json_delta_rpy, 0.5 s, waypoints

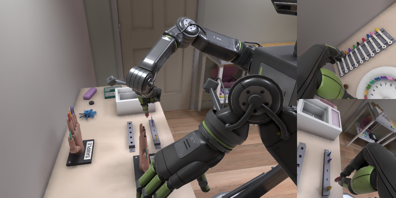R 494 -144 188, -3 -13 -99, -38 -92 13, 0, tips 15 38 125, 17 50 125, 7 45 63, -10 42 56, -22 42 51. L 495 298 270, 0 0 -100, -100 0 0, 96, tips 15 12 123, 21 -106 124, 4 -106 125, -13 -107 122, -28 -104 102. Base. Camera 569 554 609, -10 -87 -47, -99 13 -3

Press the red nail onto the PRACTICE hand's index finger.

{"right": {"position": {"x": 5.5, "y": 44.3, "z": 44.4}, "rotation": {"roll": 0.3, "pitch": -0.1, "yaw": 36.8}, "thumb": {"thumb_x": 3.0, "thumb_y": 15.0, "thumb_z": -5.0}, "index": {"index_x": 1.2, "index_y": -6.8, "index_z": -2.9}, "middle": {"middle_x": 0.0, "middle_y": 0.1, "middle_z": 0.0}, "ring": {"ring_x": -0.2, "ring_y": 0.2, "ring_z": -0.1}, "little": {"little_x": 0.6, "little_y": -0.4, "little_z": 0.1}}, "left": {"position": {"x": 0.1, "y": 0.1, "z": -0.1}}}
